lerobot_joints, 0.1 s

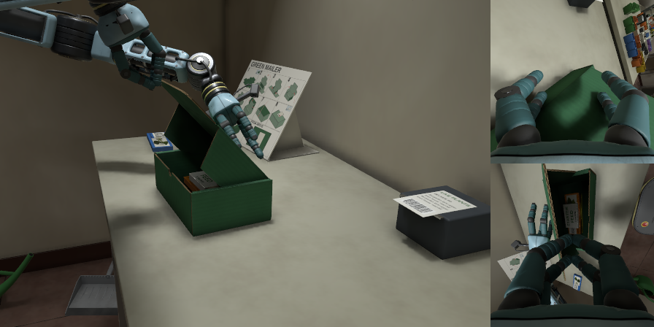R joints 99 30 -86 123 75 -95 -83, 425 -46 266, 43 -1 -90, -90 9 -43, 0, tips 19 -5 131, 19 7 131, -19 5 131, -19 -7 131. L joints 72 12 -87 51 -58 44 -99, 614 -71 114, 15 -77 -63, -48 -61 63, 83, tips 19 49 131, 19 -50 131, -19 -49 131, -19 50 131. Torso joints 696. Base. Camera 213 -859 391, 42 84 -33, 90 -45 1
{"right_j1.pos": 98.7, "right_j2.pos": 29.9, "right_j3.pos": -85.7, "right_j4.pos": 123.3, "right_j5.pos": 75.3, "right_j6.pos": -95.3, "right_j7.pos": -82.8, "right_grip.pos": 0, "right_thumb_x.pos": 18.6, "right_thumb_y.pos": -5.3, "right_thumb_z.pos": 131.0, "right_index_x.pos": 18.6, "right_index_y.pos": 7.2, "right_index_z.pos": 131.0, "right_middle_x.pos": -18.6, "right_middle_y.pos": 5.1, "right_middle_z.pos": 131.4, "right_ring_x.pos": -18.6, "right_ring_y.pos": -7.2, "right_ring_z.pos": 131.3, "left_j1.pos": 72.1, "left_j2.pos": 11.9, "left_j3.pos": -87.0, "left_j4.pos": 50.5, "left_j5.pos": -58.2, "left_j6.pos": 44.0, "left_j7.pos": -99.1, "left_grip.pos": 74, "left_thumb_x.pos": 18.6, "left_thumb_y.pos": 49.4, "left_thumb_z.pos": 131.0, "left_index_x.pos": 18.6, "left_index_y.pos": -49.6, "left_index_z.pos": 131.4, "left_middle_x.pos": -18.6, "left_middle_y.pos": -49.5, "left_middle_z.pos": 131.5, "left_ring_x.pos": -18.6, "left_ring_y.pos": 49.6, "left_ring_z.pos": 131.0, "t1.pos": 696.4, "forward.pos": 0.0, "left.pos": 0.0, "turn_left.pos": 0.0}

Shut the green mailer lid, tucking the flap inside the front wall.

{"right_j1.pos": 99.3, "right_j2.pos": 26.1, "right_j3.pos": -85.9, "right_j4.pos": 120.4, "right_j5.pos": 74.9, "right_j6.pos": -95.0, "right_j7.pos": -86.2, "right_grip.pos": 0, "right_thumb_x.pos": 18.6, "right_thumb_y.pos": -2.3, "right_thumb_z.pos": 130.0, "right_index_x.pos": 18.6, "right_index_y.pos": 1.9, "right_index_z.pos": 129.0, "right_middle_x.pos": -18.6, "right_middle_y.pos": -0.8, "right_middle_z.pos": 129.0, "right_ring_x.pos": -18.6, "right_ring_y.pos": -1.7, "right_ring_z.pos": 128.7, "left_j1.pos": 72.1, "left_j2.pos": 11.9, "left_j3.pos": -87.0, "left_j4.pos": 50.6, "left_j5.pos": -58.3, "left_j6.pos": 43.9, "left_j7.pos": -99.1, "left_grip.pos": 74, "left_thumb_x.pos": 18.6, "left_thumb_y.pos": 49.4, "left_thumb_z.pos": 130.7, "left_index_x.pos": 18.6, "left_index_y.pos": -50.1, "left_index_z.pos": 131.0, "left_middle_x.pos": -18.6, "left_middle_y.pos": -49.4, "left_middle_z.pos": 131.5, "left_ring_x.pos": -18.6, "left_ring_y.pos": 47.8, "left_ring_z.pos": 131.1, "t1.pos": 696.4, "forward.pos": 0.2, "left.pos": 0.0, "turn_left.pos": 0.0}
